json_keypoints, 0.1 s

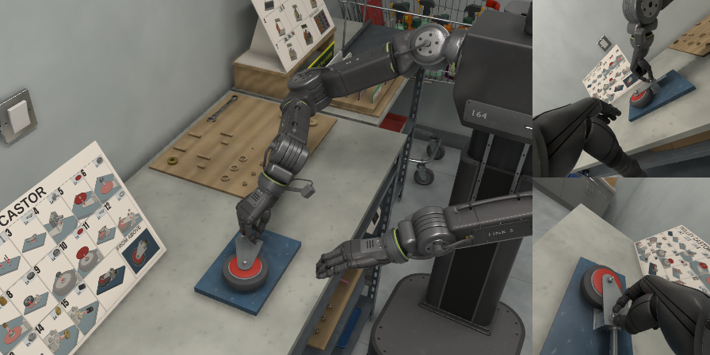R 553 -395 74, 0 0 -100, 92 -39 0, 0, tips 8 34 104, 17 45 104, 6 38 58, -9 34 52, -18 34 46. L 588 -168 117, 12 -27 -96, -41 87 -29, 81, tips 13 10 103, 18 -89 104, 3 -90 105, -11 -90 102, -24 -88 86. Base. Camera 1316 101 938, -68 -41 -61, -52 85 0
{"right": {"points": [553.2, -395.2, 193.9, 544.0, -391.5, 73.9, 562.4, -399.3, 73.9], "thumb": [8.3, 33.5, 103.6], "index": [17.5, 45.3, 104.5], "middle": [5.7, 37.9, 57.8], "ring": [-8.5, 34.3, 51.5], "little": [-18.3, 34.1, 46.5]}, "left": {"points": [573.2, -135.7, 231.5, 567.6, -124.0, 102.1, 608.4, -211.1, 131.5], "thumb": [12.6, 10.4, 103.3], "index": [17.7, -89.1, 104.2], "middle": [3.3, -89.6, 105.2], "ring": [-10.5, -90.1, 102.1], "little": [-23.7, -87.9, 85.7]}, "base": [0.0, 0.0, 0.000]}

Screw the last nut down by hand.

{"right": {"points": [553.4, -395.1, 190.6, 543.7, -391.4, 70.7, 562.4, -399.2, 70.6], "thumb": [15.8, 38.0, 101.8], "index": [14.5, 42.3, 102.5], "middle": [5.7, 37.9, 57.3], "ring": [-8.6, 34.3, 51.6], "little": [-17.9, 34.1, 45.8]}, "left": {"points": [573.4, -135.7, 231.6, 567.7, -124.0, 102.2, 608.6, -211.1, 131.6]}}
